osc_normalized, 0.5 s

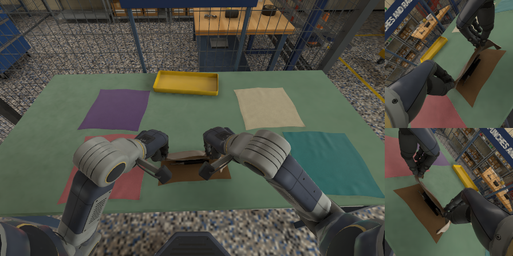R 370 -58 983, 7 4 -100, 89 45 8, 0, tips 15 40 125, 21 50 126, 2 47 125, -13 47 122, -28 49 109. L 362 93 983, 8 -4 -100, -92 39 -9, 0, tips 17 -44 123, 21 -54 127, 6 -41 123, -13 -47 122, -28 -49 109. Base. Head 0 52. Camera 108 0 1453, 61 0 -79, 0 -100 0

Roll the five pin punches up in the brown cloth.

[0.072, 0.005, 0.014, -0.015, 0.016, 0.000, 0.99, 0.000, 0.000, 0.000, 0.000, 0.000, 0.000, 0.000, 0.000, 0.000, 0.000, 0.000, 0.000, 0.000, 0.000, 0.000, 0.072, 0.005, 0.018, 0.000, 0.015, 0.000, 1.00, 0.000, 0.000, 0.000, 0.000, 0.000, 0.000, 0.000, 0.000, 0.000, 0.000, 0.000, 0.000, 0.000, 0.000, 0.000, 0.000, 0.000, 0.000, 0.000, 0.000]
